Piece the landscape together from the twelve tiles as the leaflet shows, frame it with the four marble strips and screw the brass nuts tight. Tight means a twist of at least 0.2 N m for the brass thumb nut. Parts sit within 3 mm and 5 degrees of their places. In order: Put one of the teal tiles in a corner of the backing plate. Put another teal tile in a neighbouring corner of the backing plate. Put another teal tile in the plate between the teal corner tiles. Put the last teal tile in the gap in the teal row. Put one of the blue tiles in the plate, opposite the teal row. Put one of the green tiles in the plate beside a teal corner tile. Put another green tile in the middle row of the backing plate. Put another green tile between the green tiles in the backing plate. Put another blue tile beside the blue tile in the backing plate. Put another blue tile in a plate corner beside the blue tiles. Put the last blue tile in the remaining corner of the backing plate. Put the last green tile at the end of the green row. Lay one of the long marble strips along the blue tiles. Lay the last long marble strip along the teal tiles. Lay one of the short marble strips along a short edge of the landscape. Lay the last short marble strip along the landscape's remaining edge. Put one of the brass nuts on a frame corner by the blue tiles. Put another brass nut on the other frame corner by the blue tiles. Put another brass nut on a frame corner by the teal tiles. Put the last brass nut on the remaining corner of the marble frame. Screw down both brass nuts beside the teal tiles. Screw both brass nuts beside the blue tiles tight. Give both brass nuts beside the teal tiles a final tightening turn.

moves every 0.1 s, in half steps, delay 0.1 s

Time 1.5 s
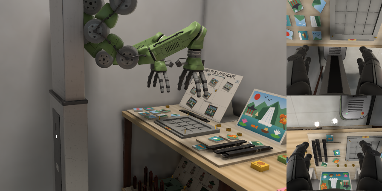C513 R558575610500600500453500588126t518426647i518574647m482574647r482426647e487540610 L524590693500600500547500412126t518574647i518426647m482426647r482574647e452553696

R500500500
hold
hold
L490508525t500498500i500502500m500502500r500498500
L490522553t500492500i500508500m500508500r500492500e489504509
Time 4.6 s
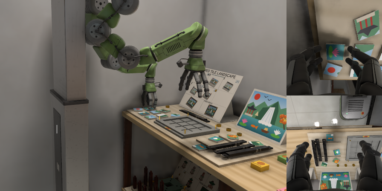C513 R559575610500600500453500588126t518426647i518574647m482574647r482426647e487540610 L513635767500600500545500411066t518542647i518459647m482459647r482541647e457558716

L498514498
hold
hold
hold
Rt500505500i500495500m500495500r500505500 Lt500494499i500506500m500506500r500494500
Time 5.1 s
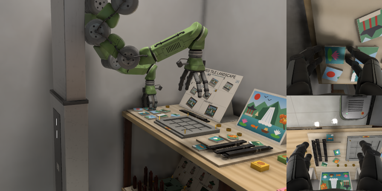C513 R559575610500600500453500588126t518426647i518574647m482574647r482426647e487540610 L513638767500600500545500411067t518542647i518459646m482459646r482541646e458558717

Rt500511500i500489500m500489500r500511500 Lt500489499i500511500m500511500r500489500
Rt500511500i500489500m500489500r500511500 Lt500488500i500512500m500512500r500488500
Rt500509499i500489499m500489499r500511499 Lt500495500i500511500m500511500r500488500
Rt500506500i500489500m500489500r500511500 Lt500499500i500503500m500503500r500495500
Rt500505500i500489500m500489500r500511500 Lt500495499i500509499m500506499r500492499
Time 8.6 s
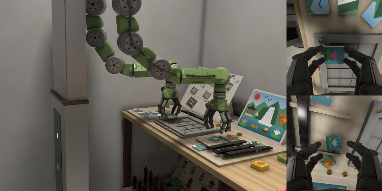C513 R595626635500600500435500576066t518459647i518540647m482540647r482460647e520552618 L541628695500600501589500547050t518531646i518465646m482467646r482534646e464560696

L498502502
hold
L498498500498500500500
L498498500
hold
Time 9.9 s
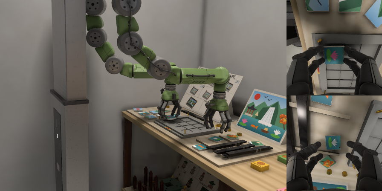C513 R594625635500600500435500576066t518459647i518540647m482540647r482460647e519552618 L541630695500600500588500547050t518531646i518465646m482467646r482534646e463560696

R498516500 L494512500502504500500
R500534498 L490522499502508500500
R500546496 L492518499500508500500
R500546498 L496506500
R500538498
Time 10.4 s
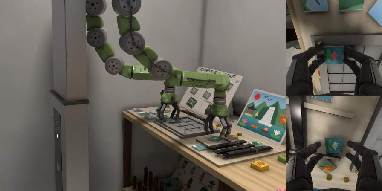C513 R595634635500600500435500576066t518459647i518540647m482540647r482460647e521552618 L540633695500600500590500543050t518531646i518465646m482467646r482533646e463561696

R498526500
R498512500
hold
hold
Ri500501500m500501500r500499500
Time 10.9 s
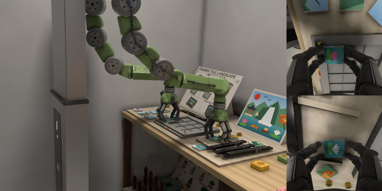C513 R595638635500600500435500576066t518459647i518540647m482540647r482460647e523553619 L539633695500600500590500543050t518531646i518465646m482467646r482533646e463561696

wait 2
Rt500506500i500494500m500494500r500505500 Lt500495499i500508499m500506499r500495500
Rt500511500i500489500m500489500r500511500 Lt500499500i500501500m500501500r500499500
Rt500512500i500488500m500488500r500512500 Lt500501500i500499500m500499500r500501500
Rt500502500i500496500m500496500r500504500 Lt500501500i500498500m500498500r500501500
Rt500503499i500492499m500493499r500506499 Lt500502500i500498500m500498500r500502500
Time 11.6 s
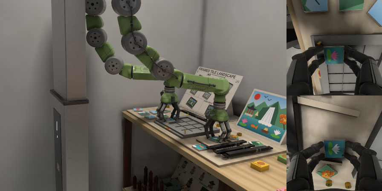C513 R595638635500600500435500576052t518467647i518536647m482534647r482466647e523553619 L540633695500600500590500543053t518533647i518464646m482466646r482535646e463561696

Rt500507497i500487497m500488497r500511497 Lt500503500i500497500m500497500r500503500
Rt500509497i500486497m500487497 Lt500507500i500494500m500494500r500506500
Rt500508498r500511498 Li500496500r500504500
Ri500488498 Li500498500r500503500
Lt500502500
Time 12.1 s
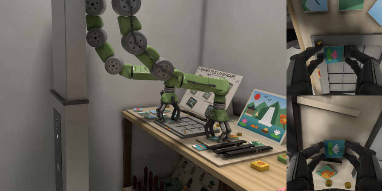C513 R595638635500600500435500576050t518468646i518534646m482533646r482467646e523553619 L540633695500600500590500543064t518539646i518459646m482461646r482540646e463561696

L504500502500496500500
L514500505500492498500
L521498508500490498500
L523498510
R496492498 L517488507i500501500
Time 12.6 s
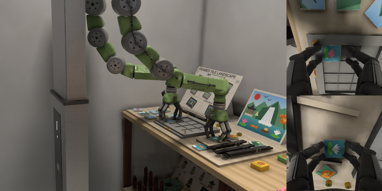C513 R595638635500600500435500576050t518468646i518534646m482533646r482467646e523553619 L543633696501600500588499547067t518541646i518458646m482459646r482541646e465560697

R496474498 L506470502
R492446503500508500500 L487454513500486500500
R481422511500524500500 L461448537498460500500
R464428521500548500500 L437460561498436500500
R449452532498572500500 L424480576500422500500
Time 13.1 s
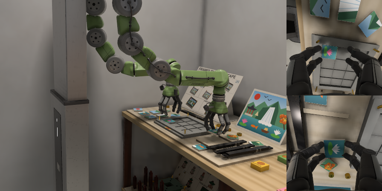C513 R593626636501600501445500583050t518468646i518534646m482533646r482467646e519553618 L540624702501600500577499563066t518541646i518459646m482459646r482541646e464560698

R441478540500586502500 L419496584500414502500
R439494539500590502500 L419502584500410502500
R439500537500592502500 L419502582500410502500
R439500537500592500500 L421502582500412502500
R439500537502590500500 L424502578500418502500
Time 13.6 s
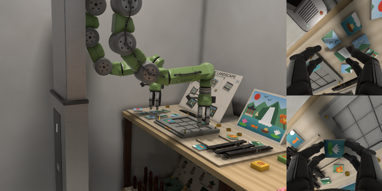C513 R578622646500600499521500598050t518468646i518534646m482533646r482467646e506557618 L520622723501600499509501600066t518541646i518459646m482459646r482541646e447563700

R437500537502590500500 L428506571502424502500
R441506534502588502500 L442512556502438502500
R445518532502582502500 L463520537502460502500
R460528525500562500500 L483520519502480502500
R481534513500532500500
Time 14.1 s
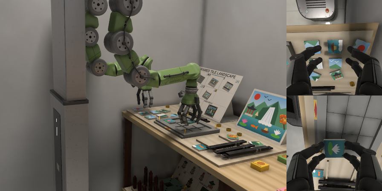C513 R562625655500600500584500554050t518468646i518534646m482533646r482467646e496561617 L505625738501600500457501590066t518541646i518459646m482459646r482541646e439564699

R496528502
R498514498 L498500498500500500500
hold
hold
hold
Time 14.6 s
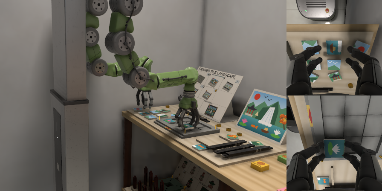C513 R561630656500600500588500547050t518468646i518534646m482533646r482467646e495562617 L505626738500600500455500589066t518541646i518459646m482459646r482541646e439565699

hold
hold
R500500498 L500498498
hold
R500498498
hold
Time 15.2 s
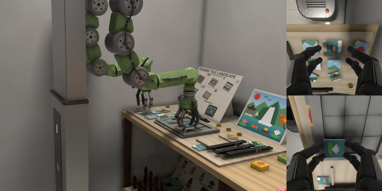C513 R561630656500600500588500547050t518468646i518534646m482533646r482467646e495562617 L505626738500600500455500589066t518541646i518459646m482459646r482541646e439564699

hold
R494512496500498500500 L498518498500498500500
R492524493 L496534498
R494518494502498500500 L496544498502496500500
L498544498
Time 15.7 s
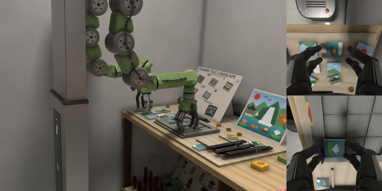C513 R561633655500600500588500548050t518468646i518534646m482533646r482467646e494562617 L505631738500600500454500589066t518541646i518459646m482459646r482541646e439565699

L498538498
L498526500
L498512500
hold
hold
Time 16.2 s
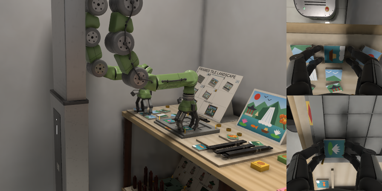C513 R560633655500600501587500548050t518468646i518534646m482533646r482467646e494563616 L505638738500600500453500588066t518541646i518459646m482459646r482541646e439566699

Li500500501
R498500500t500505500i500491499m500491499r500508499 Lt500497500i500503500m500503500r500497500
Rt500502500i500497500m500497500r500503500 Lt500492500i500509500m500509500r500491500
Rt500499500i500501500m500501500r500499500 Lt500488500i500512500m500512500r500488500
Ri500501500m500501500 Lt500494500m500511500r500488500
Rt500498500i500502500m500502500r500498500 Lt500501500i500511500m500499500r500495500
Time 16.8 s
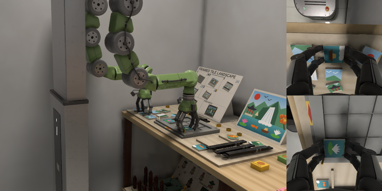C513 R561633655500600501587500549053t518466646i518536647m482535647r482466646e494563616 L505638738500600500453500588054t518532647i518462646m482466646r482535646e439566699

Rt500498500i500502500m500502500r500497500 L496504500t500498500i500502500m500503500
Rt500494500i500505500m500505500r500493500 Lt500493499i500506499m500508499r500492499
Rt500494500m500505500r500492500 Lt500489498i500513498m500514498r500486498
Rr500492500 Li500515498m500515497r500485497
Rr500494501
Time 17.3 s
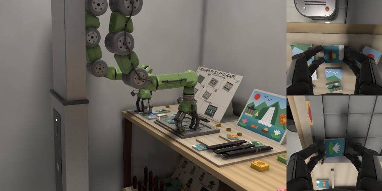C513 R560633655500600501587500549064t518460646i518540647m482540647r482460646e494563616 L505638738501600500453500588051t519531647i518464646m482467647r482533646e439566699

R500498500 Lm500515497
R508498507498502500500 Li500513498r500487498
R517500511r500499500
R523500516r500501500
R523496514500502498500r500503500 L496500500
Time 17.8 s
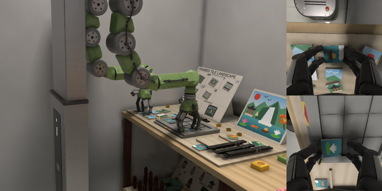C513 R563633656500600500588501548065t518459646i518541646m482540647r482454647e496562618 L505638738501600500453500588051t519531647i518464646m482467646r482533646e439566699

R513478509r500504500 L496484500
R502460498502496500500r500503500 L498462498500502500500
R496444470504476502500r500502500 L507436485500508500500
R495442437504452504500 L517424467500520500500
R495462411506430506500r500501500 L536440445500534500500
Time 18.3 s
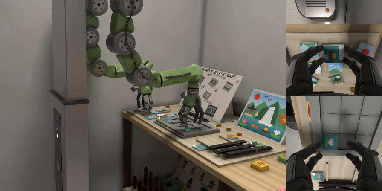C513 R565624654499600501582500557066t518459646i518541646m482541647r482458647e498561618 L506629736500600500457500590051t519531647i518465646m482467646r482533647e438565698

R496486393507416509500 L550468428500546502500
R497498385505410510500 L559488416500554502500
R497500387503408512500 L563496411500558500500
R497500387499406514500 L565498409498558500500
R494502389497408514500 L563500409498560500500
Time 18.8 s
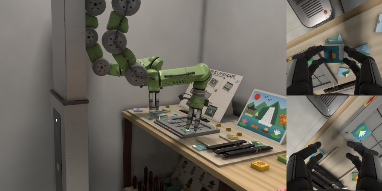C513 R565621626489599503517499598066t518459646i518541646m482541647r482458647e495559612 L521623716500600501501499600051t519531647i518465646m482467646r482533647e444564699

R492504395497414512500 L561498408498560498500
R491506405495422510500 L563498407498560498500
R493516433495446508500 L563498405498560498500
R497522466496472504500 L563498407498562500500
R499516488498488502500 L563498409498562500500
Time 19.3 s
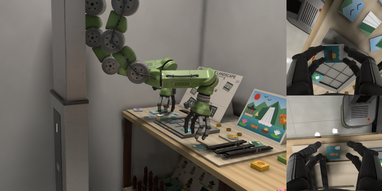C513 R563623603482598491455499589066t518459646i518541646m482541647r482458647e497555610 L538623691500600501554499584051t519531647i518465646m482467646r482533647e459561696

R498506498 L565500409498560498500
L559510416498554498500
L550520428498548498500
L527530456498530498500
L509532483
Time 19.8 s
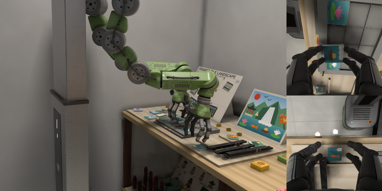C513 R564625602482598490452500588066t518459646i518541646m482541647r482458647e498556610 L554626669500600501587500549051t519531647i518465646m482467646r482533647e478554687

L500520500
L498504504498500498500
L496500504
hold
R498502500 L498500500
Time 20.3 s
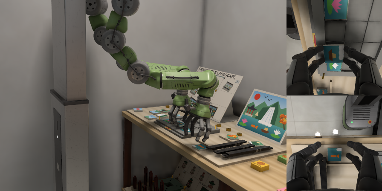C513 R563625602482598490452500588066t518459646i518541646m482541647r482458647e498556610 L554630669500600500588500547051t519531647i518465646m482467646r482533647e480553686

R498516500500502500500 L496512500500506500500
R498532502e506498500 L492522499500510500500
R496544502498504500500e508502501 L492516501498508500500
R496544502
R498536502
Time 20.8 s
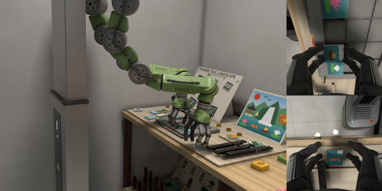C513 R563633602481598490454500589066t518459646i518541646m482541647r482458647e499556610 L554633668500600500591500542051t519531647i518465646m482467646r482533647e480553686

R498524502
R496512502 L498500500
hold
hold
Rt500505500i500495500m500495500r500506500
Rr500511500
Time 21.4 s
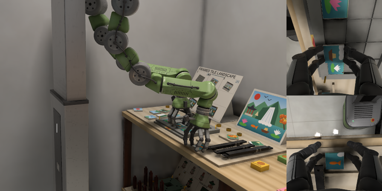C513 R563637602482598490454501589066t518459646i518541646m482541646r482458647e500557610 L553633668500600499591500542050t519531647i518465646m482467646r482533647e480553686

Rt500505500i500495500
Rt500505500i500495500m500495500r500505500
Rt500505500i500495500m500495500r500505500
Ri500496500
Rm500495500
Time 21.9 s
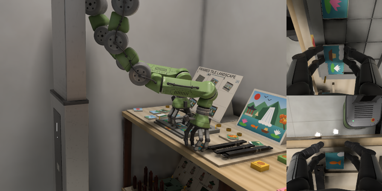C513 R564637602482598490454501589051t518467646i518534647m482539646r482464647e500557610 L553633668500600499591500542050t519531647i518465646m482467646r482533647e480553686

Rm500495500
R496504500
Rm500495500
Rt500501500i500498500m500498500r500502500
Rt500505499i500493498m500493499r500508498
Rt500508498i500488497m500487498r500513497
Rt500509498i500487497m500484498r500516497
R491502507t500496501i500506502m500493501r500500501
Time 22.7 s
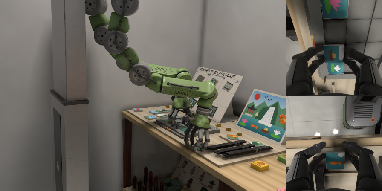C513 R564637602482598490454500589036t518473645i518525645m482537646r482469646e500558610 L553633668500600499591500542050t519531647i518465646m482467646r482533647e480553686

R484502521m500492501r500499501
R477502534i500510502m500493501
R473504542m500495500
R473504542m500498500r500508500
R475504538r500510499
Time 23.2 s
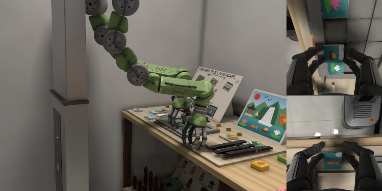C513 R561637608482598490454501589045t518470646i518531647m482528646r482462647e497558611 L553633668500600500591500542050t519531647i518465646m482467646r482533647e480553686

R480504527502500502500r500512499
R487504513m500501501r500514499
Rm500502501r500515498
Rr500516498
Rm500502501r500517498
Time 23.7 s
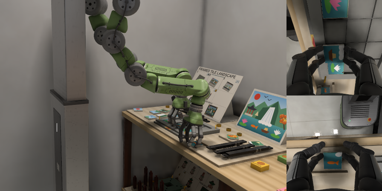C513 R558637613483598490454501589045t518470646i518531647m482529647r482463647e494558611 L553633668500600500591500542050t519531647i518465646m482467646r482533647e480553686

Rr500517497
Rm500502500r500518497
Rr500518497
R492504503r500518497
hold
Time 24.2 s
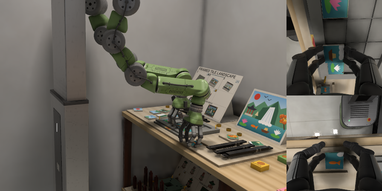C513 R558637613482598490454501589045t518470646i518531647m482533646r482467647e494558611 L553633668500600499591500542050t519531647i518465646m482467646r482533647e480553686

Rm500497501r500516497
Rm500496501
R498498502500500500500m500495500
Rm500494500
Rr500515496
Rm500491499r500513496
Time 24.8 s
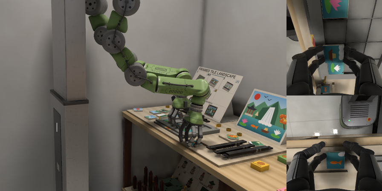C513 R558637613482598490454501589045t518470646i518531647m482536647r482470647e494558611 L553633668500600499591500542050t519531647i518465646m482467646r482533647e480553686

R498498500m500490499
Rm500488499
Rm500487498r500512497
Rm500486498r500511497
Rt500499500i500501500r500510497 Lm500514497
Rt500493500i500507500m500491498r500503498 Lt500496499i500506499m500507499r500494499
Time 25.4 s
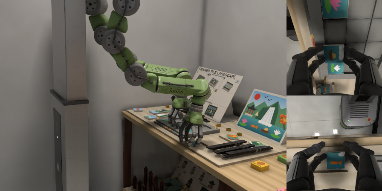C513 R558637613482598490454500589045t518470646i518531647m482537647r482471646e494558611 L553633668500600499591500542050t519531647i518465646m482467646r482533647e480553686

Rt500490500i500510500m500495498r500498499 Lt500501500i500500501m500500501r500500501
Rm500497498r500497499 Li500499500m500499500r500501500
Rm500499499r500496500 Lt500501500i500498500m500498500r500501500
Rm500501500r500495501 Lt500502500i500497500m500498500r500502500
Rt500499500m500502500r500494501 Lt500503500i500496500m500496500r500503500
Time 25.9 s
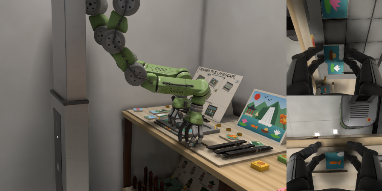C513 R558637613482598490454501589065t518460646i518540647m482535646r482466645e494558611 L554633668500600499591500542054t519533647i518463646m482466647r482535647e480553686

Rm500503500r500494501 Lt500508500i500491500m500491500r500506500
Rm500505500 Li500491500m500490500
Rm500504501 Li500492500m500492500
Rm500503501 Li500494500m500494500
Rr500499500 L504500504502496498500
